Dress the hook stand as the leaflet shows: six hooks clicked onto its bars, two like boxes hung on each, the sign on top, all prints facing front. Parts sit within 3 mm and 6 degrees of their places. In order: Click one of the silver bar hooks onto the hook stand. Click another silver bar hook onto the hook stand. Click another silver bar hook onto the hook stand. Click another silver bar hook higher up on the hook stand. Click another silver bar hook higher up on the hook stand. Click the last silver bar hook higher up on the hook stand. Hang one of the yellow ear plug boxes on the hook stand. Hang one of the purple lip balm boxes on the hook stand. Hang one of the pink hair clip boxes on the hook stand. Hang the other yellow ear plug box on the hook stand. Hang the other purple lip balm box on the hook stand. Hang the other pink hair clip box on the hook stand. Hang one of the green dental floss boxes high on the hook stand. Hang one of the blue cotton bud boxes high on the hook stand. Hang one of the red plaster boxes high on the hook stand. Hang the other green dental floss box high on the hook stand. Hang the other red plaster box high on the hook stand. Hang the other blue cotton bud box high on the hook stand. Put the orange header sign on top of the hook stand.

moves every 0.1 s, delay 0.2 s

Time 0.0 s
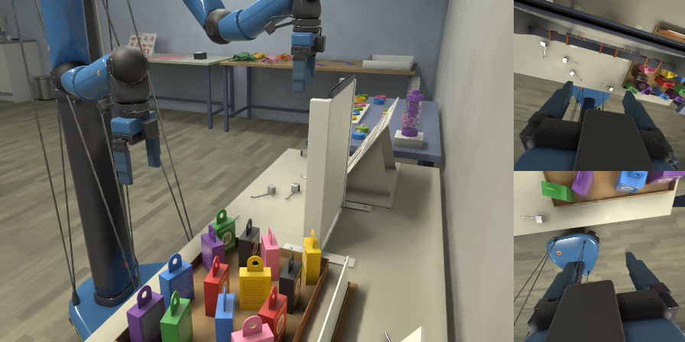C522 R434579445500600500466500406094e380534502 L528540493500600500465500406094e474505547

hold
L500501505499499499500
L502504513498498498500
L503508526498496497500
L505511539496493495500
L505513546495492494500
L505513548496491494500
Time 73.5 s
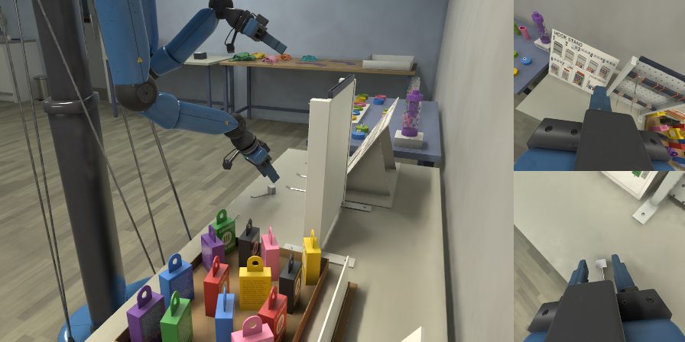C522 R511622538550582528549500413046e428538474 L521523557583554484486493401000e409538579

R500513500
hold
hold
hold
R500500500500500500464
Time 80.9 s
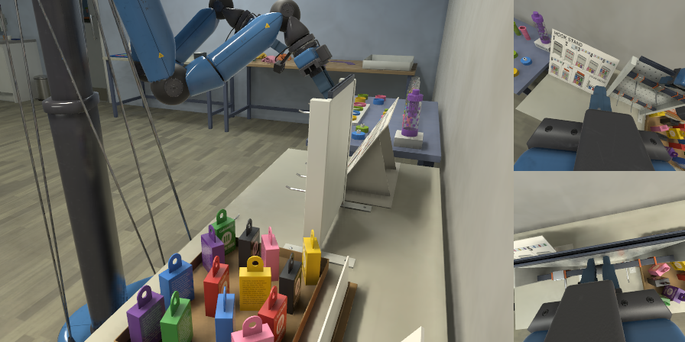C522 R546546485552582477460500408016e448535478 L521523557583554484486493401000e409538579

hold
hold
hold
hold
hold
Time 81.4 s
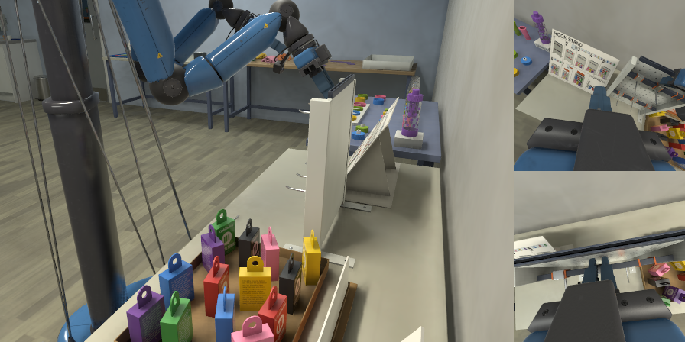C522 R546546485553582477460500408003e447535478 L521523557583554484486493401000e409538579

R500500500
R500503500
R500506500
R500507500
R499508500
R499512500
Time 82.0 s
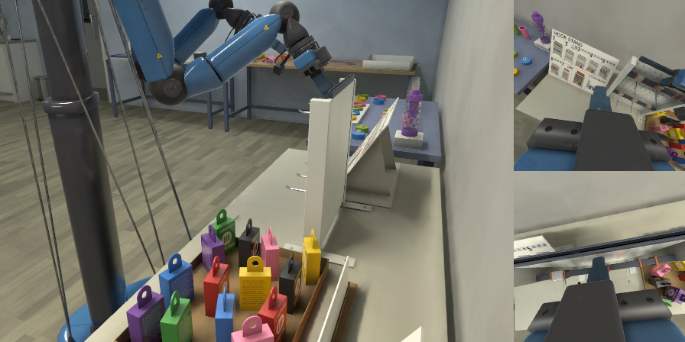C522 R546547485553582477460500408000e447535478 L521523557583554484486493401000e409538579

R499515500
R499515500
hold
hold
R496501501
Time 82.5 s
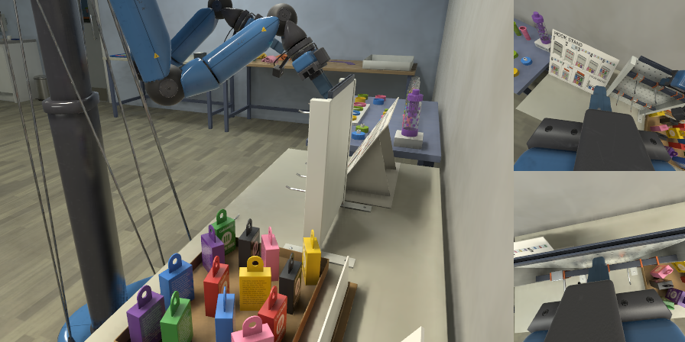C522 R546547485556580477460501408000e446535477 L520523557583554484486493401000e408538579

R492489503501500504500
R485483504501500503500
R477487505501500504500
R469506502502500507500
R466524498503499511500
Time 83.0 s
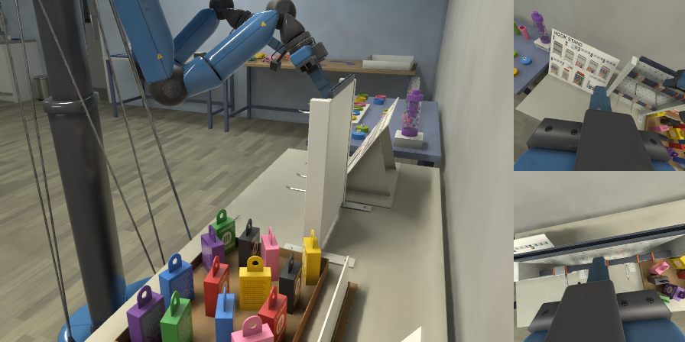C522 R542543487552583478461500408000e445536478 L522523557583554484486493401000e409538579

R466536495503498513500
R467540495504499513500
R468541495504499514500
R468541495505499514500
R467540496505500514500
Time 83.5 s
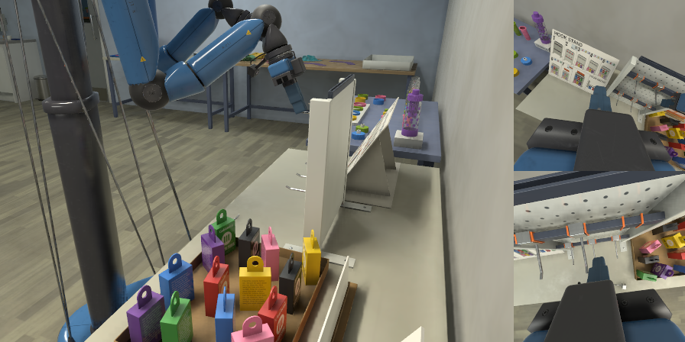C522 R523559486534593484463498407000e433538473 L521523557583554484486493401000e409538579

R466540496505501514500
R467539496505501513500
R469537495505502512500
R473531496505502511500
R478525497504502509500
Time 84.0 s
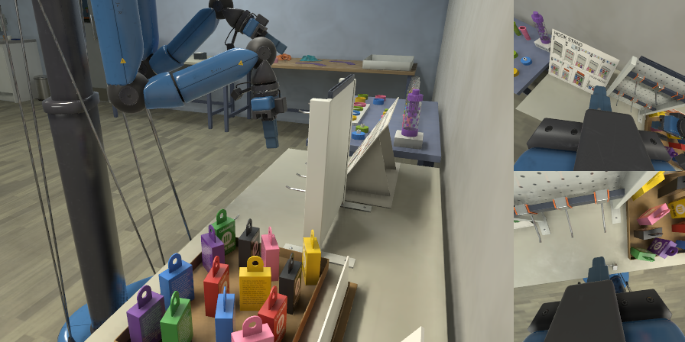C522 R507579484511599492463497407000e424538471 L521523557583554484486493401000e409538579

R485517499503501506500
R491510499502501504500
R496504499
hold
hold
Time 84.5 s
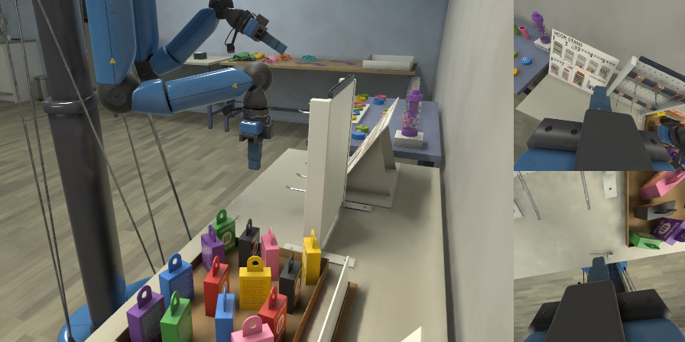C522 R496591482496600499460498408000e420538470 L521523557583554484486493401000e409538579

hold
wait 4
R498502501498505501540
R496505501497512501540
R493508501495519501540
R490510501493525501540
